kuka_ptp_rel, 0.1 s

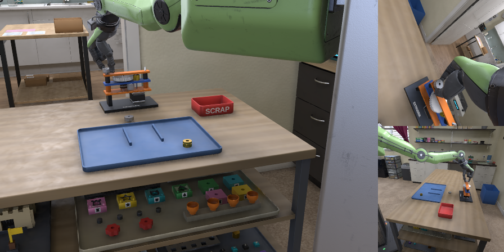R joints 59 18 37 -64 -11, 713 -405 988, -14 -25 -96, 99 -13 -11, 10, tips 15 29 124, 15 64 125, 6 44 64, -10 41 57. Torso joints 785. Base. Camera -135 445 1245, 51 -78 -36, -84 -54 -1

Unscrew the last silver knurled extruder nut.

PTP_REL {A1 -3.66, A2 -0.29, A3 5.93, A4 0.88, A5 -7.64}
GRIP(0.0)
